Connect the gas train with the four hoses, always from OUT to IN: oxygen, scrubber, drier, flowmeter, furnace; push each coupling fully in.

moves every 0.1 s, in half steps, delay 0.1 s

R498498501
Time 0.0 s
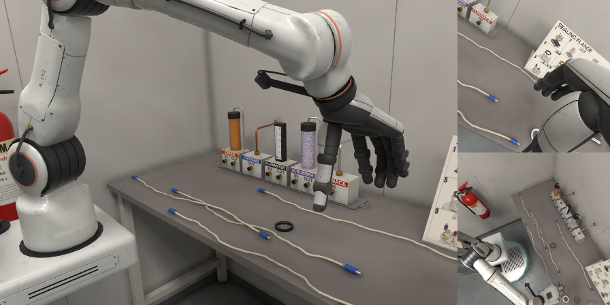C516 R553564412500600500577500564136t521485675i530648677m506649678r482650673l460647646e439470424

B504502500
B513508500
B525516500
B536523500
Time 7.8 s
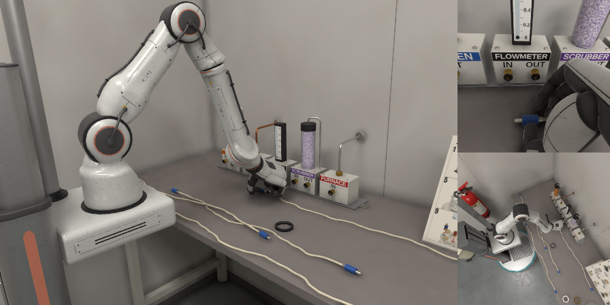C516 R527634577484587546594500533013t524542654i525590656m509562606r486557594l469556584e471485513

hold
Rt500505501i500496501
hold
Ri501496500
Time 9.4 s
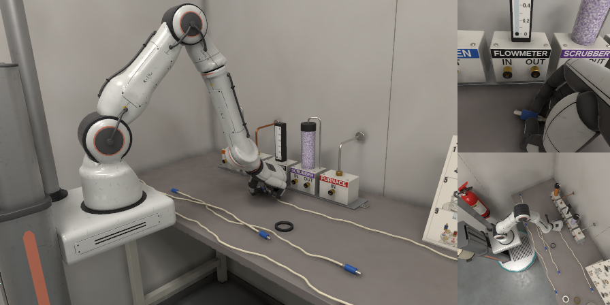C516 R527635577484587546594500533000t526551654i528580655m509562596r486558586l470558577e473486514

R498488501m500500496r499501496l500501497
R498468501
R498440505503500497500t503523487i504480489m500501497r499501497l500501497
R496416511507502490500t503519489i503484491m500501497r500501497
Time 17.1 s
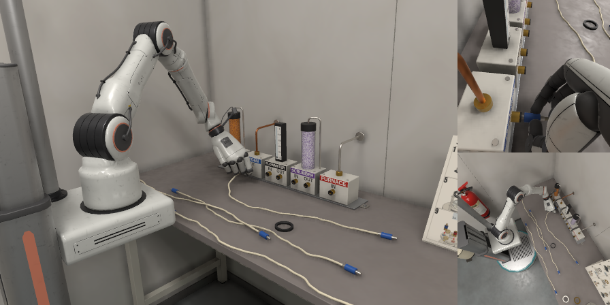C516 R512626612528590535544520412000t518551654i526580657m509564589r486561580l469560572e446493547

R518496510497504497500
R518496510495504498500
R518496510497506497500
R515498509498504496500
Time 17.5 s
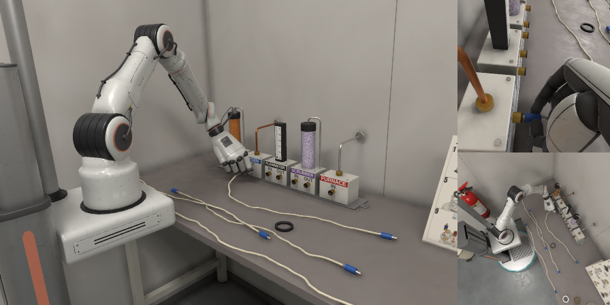C516 R512626612530590531542517411000t517552654i526580657m509564589r486561580l469560572e446495549

hold
R512496503
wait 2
R509498500502494499500
R504498498502488499500
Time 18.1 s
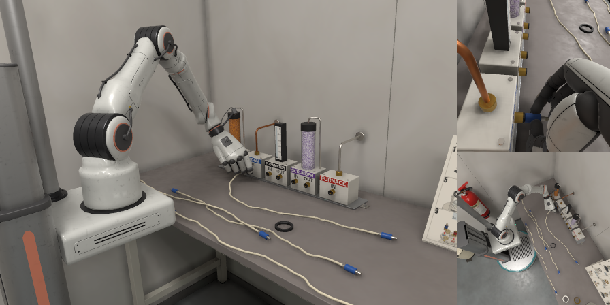C516 R513626613532590530541516410000t517551654i526580657m509564589r486561580l469560572e446496550

R500498496502486499500
R497498493502484499500
R497496493502490499500
R498496495
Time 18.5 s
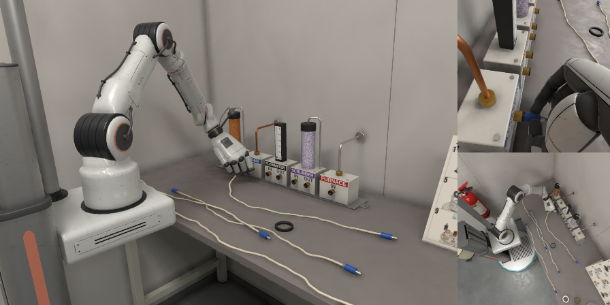C516 R513626613529589535551516416000t519551655i526579656m509564589r486561580l469560572e445493548

Rt507527485
hold
Rt505521489i504481488
R498496495t502507497i501493497
Rt500499500i500501500
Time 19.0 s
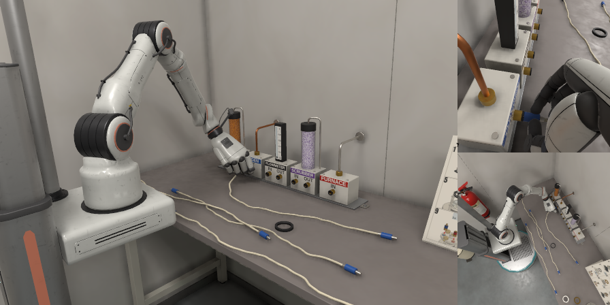C516 R513626613529589535552516416000t520551655i526579657m509564589r486561580l469560572e445493547

Rt500499500
R496498495t500498500i500502500
Rt500498499i500502499
R498496495t501495499i499507499m500499502r500499502l500499502
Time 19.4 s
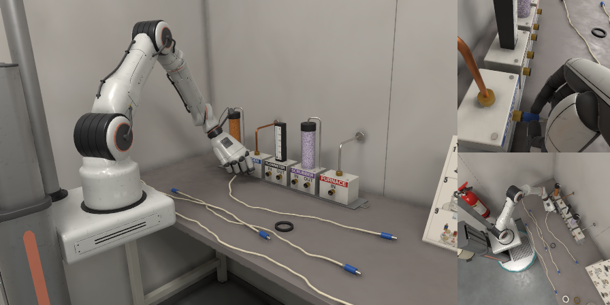C516 R512625612529589535552516416003t520549655i526581657m509564589r486561580l469560572e444492547

R499478492t503495500i499508500m500499508r500500505
R502460484t503500500i499503500m500499508r500497508l501497507
R513454466500504500500t503497500i500504500m500500509r500498504l501499504
R528466446497510499500t502498500i500503500m500500503r500496506l501498507
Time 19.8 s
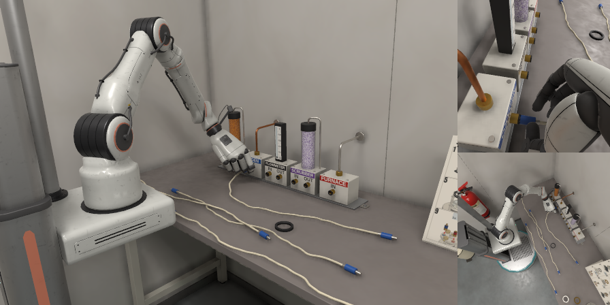C516 R512621611529589536552516416010t522544655i525588656m509563595r486560584l468558575e443489544

R546476431495516498500m500500503r500498507l501499506
R557482417493520499500m500500503
R563488412493522499500m500499506r500500503
R562490413493522499500l501500501
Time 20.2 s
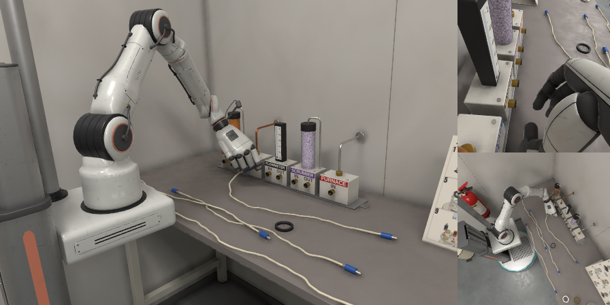C516 R521616596533590529543513411013t524542655i525591657m509563600r486557593l469556583e446485538

R562492413493522499500
R562494413493522499500
R563496412495524498500
R563498412495524498500
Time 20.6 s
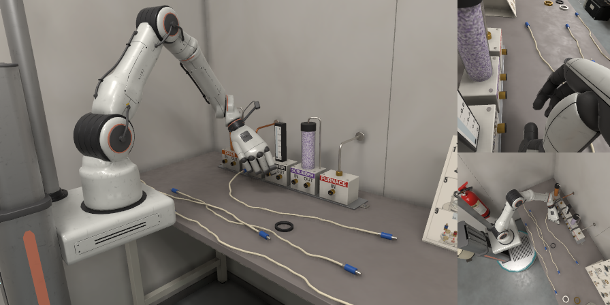C516 R535614577537591520528509404013t524542655i525592657m509562605r486557593l470556584e453484533

R562498413495524498500
R562498413495524498500
R562500415495524498500
R562502415495524498500
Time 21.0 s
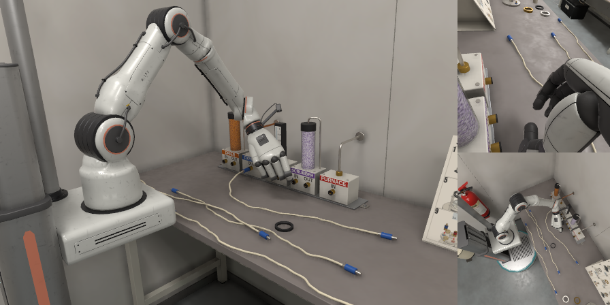C516 R548614557540591510511506401013t524542655i525592657m509562605r486557593l470556584e461486528

R560504414495522498500
R562502415496522495500
R562504415496524495500
R562506415497524497500
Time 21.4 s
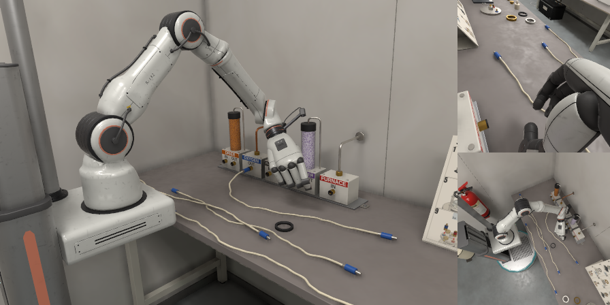C516 R562615537542591500493503400013t524542655i525592657m509562605r486557593l470556584e471490524

R562508413497522497500
R562508415498522495500
R562510415497522493500
R561512416498522495500
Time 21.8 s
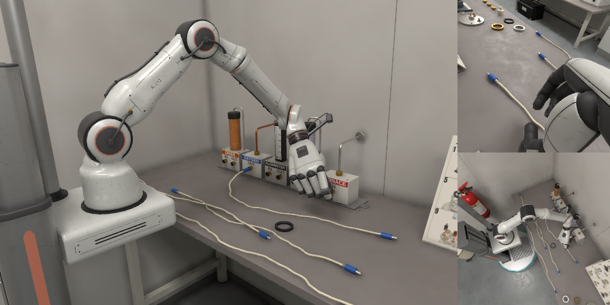C516 R576617518542590491476501403013t524542655i525592657m509562605r486557593l470556584e481496518

R560516418498522495500
R556518424497518493500
R544520441498514495500
R529516458498510496500
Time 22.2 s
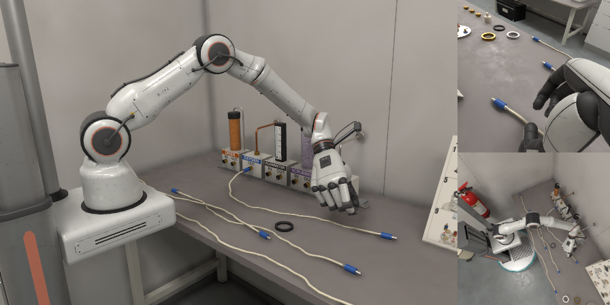C516 R589620499543589482461501408013t524542655i525592657m509562605r486557593l470556584e491506513

R514510478
hold
R498498501499500498500
hold
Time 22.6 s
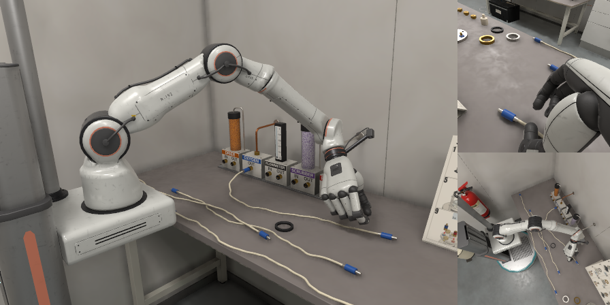C516 R593623493543588480457501410013t524542655i525592657m509562605r486557593l470556584e495511510

R500498500
R515504489
R529510476
R536518468500502500500
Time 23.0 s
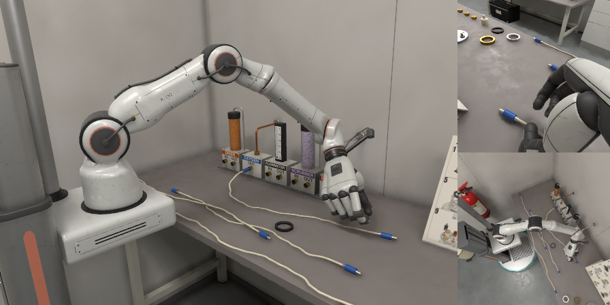C516 R595623492544588479457500410013t524542655i525592657m509562605r486557593l470556584e495512510

R535522471499502498500t500502500i500497500
R530530478499502498500t500504499i500496499m500500499
R518534485t500502500i500498500m500500501
R506532495t500504498i500496498m500500499r500501499l500500499
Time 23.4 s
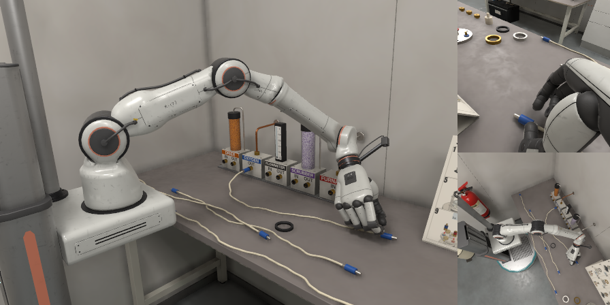C516 R602629486543588478455500411010t524544655i525589656m509562605r486557593l470556584e500522508

R501526497499500498500t500499500i500500501m500500501r500501500l500500501
R498514501r500500501l500500501
Rt500498501i500501501
hold
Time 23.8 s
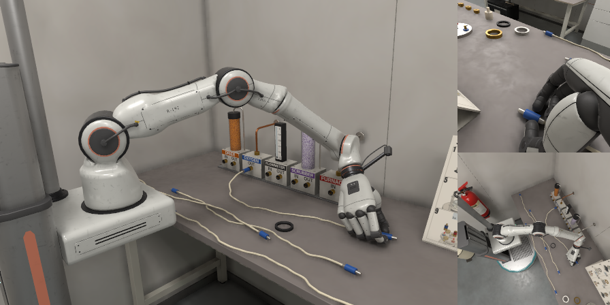C516 R604635485543587478455500411008t525545654i525588656m509561605r486557593l470556585e502527508

Rt500502501i500498500
Rt500505501i500495500
hold
Ri500495500
Rt499503500i501495500
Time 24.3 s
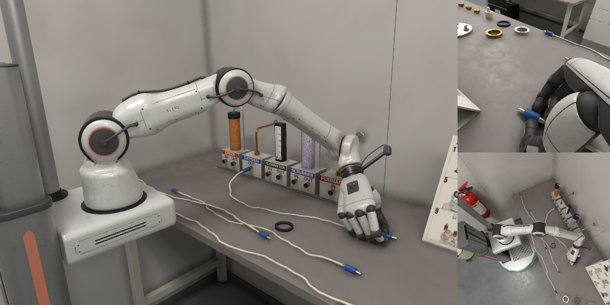C516 R604634485543587478455500411003t525549655i525585656m509561605r486557594l470556585e502527508

Rt500502498i501496498m500501500r500500499l500500499
Rt501513493i503487492m500500496r500500496l501500497
Rt502522487i504479486m500499495l501501496
Rt502524487i504478486m500500495r500500496l501501496
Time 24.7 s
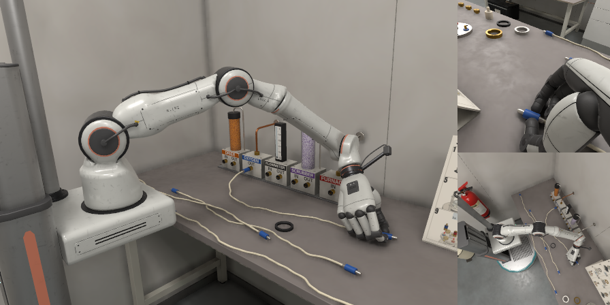C516 R604635485543587478455500411000t525550653i526582656m509562604r486557593l470556584e502527508

Rt503523489i504478488m500500495r500500496l501501496
Rt503518492i502482491m500500495r500500496
Rt503520491i503480490m500500496r500501496l500501497
Rt504523489i505478487m500500496r500501496l500501497
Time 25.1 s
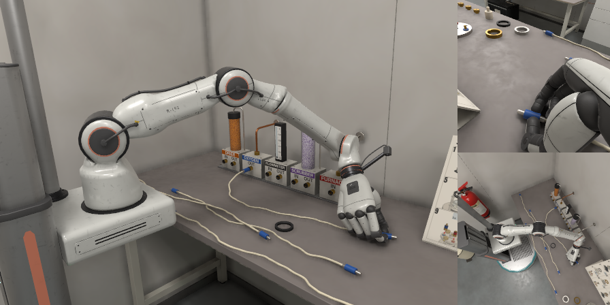C516 R604635485543587478455500411000t524552653i526581655m509561597r486557587l470557579e502527508

Rt504524487i504477485m500500496r500501496l500501497
Rt504526487i503475485m500500496r499501496l500501497
Rm500501497l500501497
R497498499i505476485m500502498r499502498
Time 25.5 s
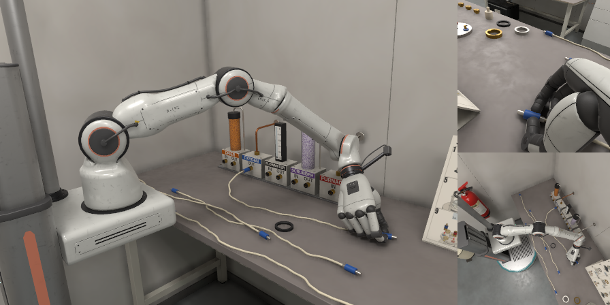C516 R604635485543587478455500411000t524552653i526580656m509561592r486558582l470558575e502527508

R497484499
R498462501t504525487i504476485m500502498r500502498
R493436508501498497500t505521489i504479488m500501498r500502498l500501498
R485418516500494496500t504517492i503483491m500501497r500501497l500501497
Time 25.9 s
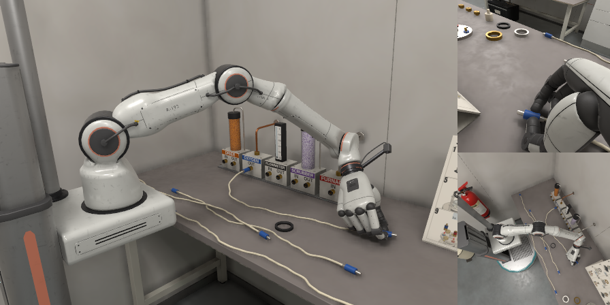C516 R603631485543587478455500411000t524552654i526581656m509564590r486560580l469559573e501524508

R476410520500492496500t503513495i502487494r499502498
R469408525500492496500t504515493i503485492m500500499l501500500
R465412529500490496500t503518491i502482489m500500501r500501500l500500501
R462418532501488497500t504521489i503479487r500500501
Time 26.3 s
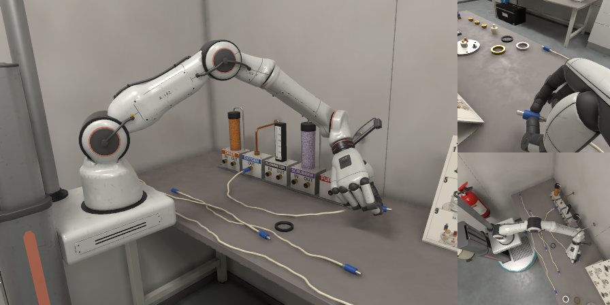C516 R599613490548586481460502408000t525552654i527581657m509565587r485561578l469560570e493507508

R456422538501486497500t504524487i502477485
R449426538500484496500t505526485i502475483m500500501l501499501
R444436545500482496500
R439442549500480496500i505475484
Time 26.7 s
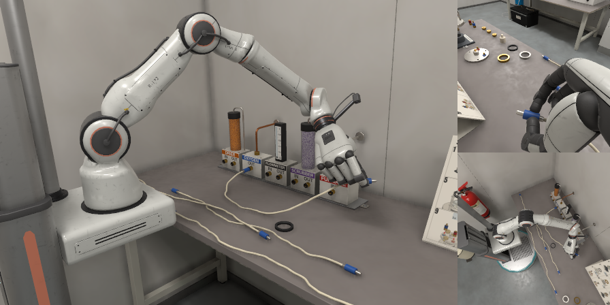C516 R590596498553584487471504404000t524552654i527580656m509565588r486561579l468560571e480490508

R436452553501478497500t506526486
R434462554501476497500
R431472557502472499500
R430482560502470499500
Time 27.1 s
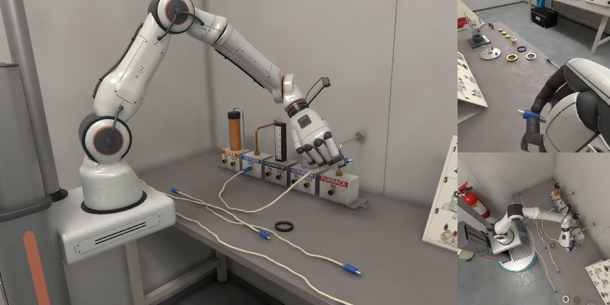C516 R577585510557582497487505401000t525552654i526580656m509565588r486561579l468559572e464477507

R431492562502470499500
R433504561501470502500
R436516562501468502500
R439526560502468504500
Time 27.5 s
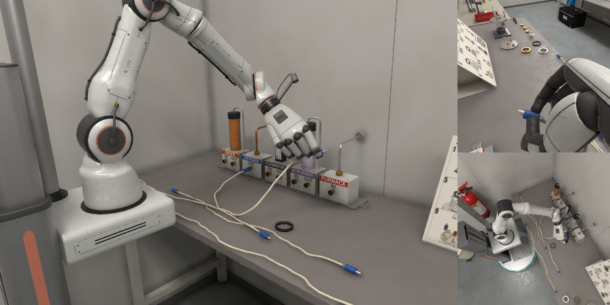C516 R563584525557582510511505401000t525552654i526580656m509565588r486561579l468559572e450470505

R444536560502470505500
R450544560501470506500
R457552556501470508500
R463560554502472510500
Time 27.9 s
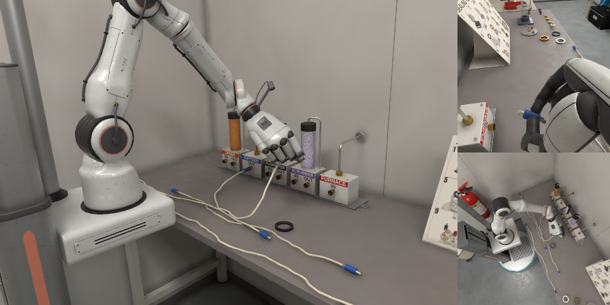C516 R550591540551583523533506406000t525552654i526580656m509565588r486561579l468559572e445469506

R468566552500474511500
R475572551500474511500
R486576548502476510500
R493578543503480512500
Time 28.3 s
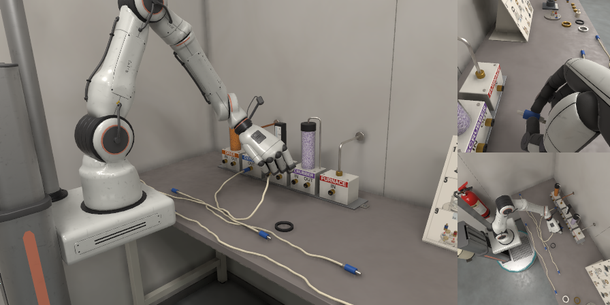C516 R543606553539586532551509414000t525552654i526580656m509565588r486561579l468559572e448472512

R502576539505482511500
R511566534507484510500
R519546529505490506500
R526520523503496503500
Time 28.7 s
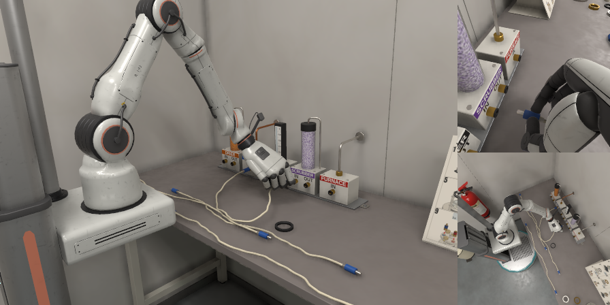C516 R542623562527588539562515423000t525552654i526580656m509565588r486561579l468559572e457479520

R519504513
hold
Rt506525486i505477485
Rt505521489i504480488m500500499r500501499l500501499
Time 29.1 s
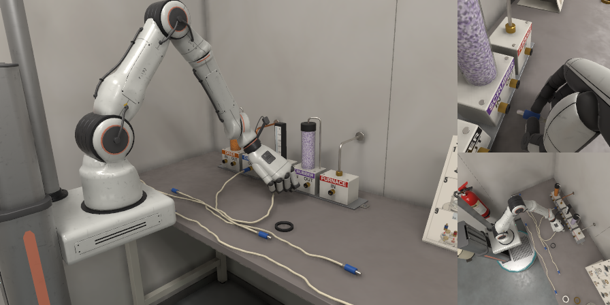C516 R546626566525588540563517424000t525552654i526580656m509565588r486561579l468559572e461482522

Rt505517492i503484491m500501497r500502497l500501498
R505498502500496500500t504513495i502488494
R510496507500490500500t504512495i502489494m500500499r499500499l501500500
R513496509500490500500m500499502r499499501l501500501
